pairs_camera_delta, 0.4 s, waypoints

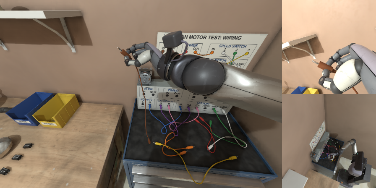R -46 -105 299, -97 7 24, 9 -80 60, 2, tips 13 28 90, 16 47 92, 5 38 52, -9 36 47. Base. Head 6 38. Camera 1530, 0 -79 -61

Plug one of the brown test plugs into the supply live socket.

position x=+32 y=+35 z=+46 rotation rx=+0.0 ry=-0.1 rz=+0.1 grip=-2 thumb thumb_x=+1 thumb_y=+7 thumb_z=-3 index index_x=+2 index_y=-6 index_z=-4 ring ring_x=+0 ring_y=+0 ring_z=+0 | head pan=-0.1 tilt=+0.0
